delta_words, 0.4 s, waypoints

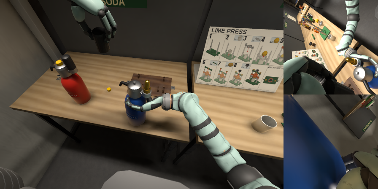R -43 385 297, -75 -1 66, -66 0 -75, 57, tips 11 3 105, 16 79 105, 2 66 105. L -114 146 309, -8 97 22, -99 -10 11, 26, tips 13 -21 104, 18 -58 105, 3 -60 105. Base. Head 12 43. Camera 558, -2 78 62, 100 3 0

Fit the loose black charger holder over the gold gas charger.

R right 1 down 5 away 2 tipaway 0 close 15t512530497i501478500m501491498 L right 99 down 38 near 32 tipnear 8 cw 12 tipright 1 close 15t503471488i499520493m500513496 B500500500 E499500
